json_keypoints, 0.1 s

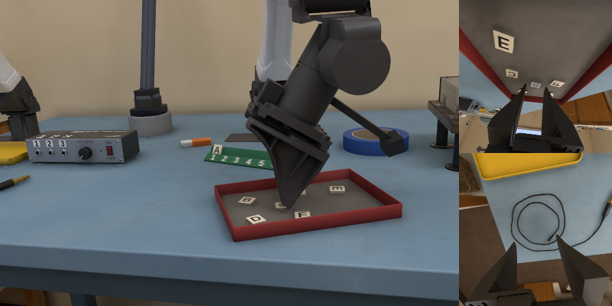R 399 -294 118, -7 0 -100, -5 100 0, 75. L 423 372 21, 12 -52 -85, 97 23 0, 34. Camera 936 436 226, -93 -25 -27, -24 97 -7
{"right": {"points": [407.4, -293.0, 238.1, 401.2, -341.0, 118.5, 396.5, -246.1, 118.4]}, "left": {"points": [408.5, 434.2, 123.2, 448.8, 378.3, 21.3, 396.3, 366.1, 21.5]}}

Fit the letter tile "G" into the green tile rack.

{"right": {"points": [407.4, -292.8, 238.1, 401.2, -340.8, 118.5, 396.5, -245.9, 118.4]}, "left": {"points": [409.1, 434.9, 120.6, 449.5, 379.3, 18.6, 397.0, 367.0, 18.8]}}
